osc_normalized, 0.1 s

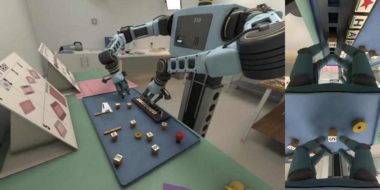R 381 -169 45, -38 19 -90, -44 -90 0, 30, tips 19 -24 131, 19 23 131, -19 23 131, -19 -23 131. L 307 -14 52, 1 -42 -91, 100 4 0, 14, tips 18 14 130, 19 -16 131, -19 -5 127, -19 5 127. Base. Camera 671 471 374, -49 -75 -44, -85 52 6

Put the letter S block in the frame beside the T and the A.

[0.000, 0.000, 0.000, 0.000, 0.000, 0.000, 0.45, 0.000, 0.000, 0.000, 0.000, 0.000, 0.000, 0.000, 0.000, 0.000, 0.000, 0.000, 0.000, 0.000, 0.000, 0.000, 0.000, 0.000, 0.000, 1.00, 0.000, 0.000, 0.000, 0.000, 0.000, 0.000, 0.000, 0.000, 0.000, 0.000, 0.000, 0.000, 0.000, 0.000, 0.000]
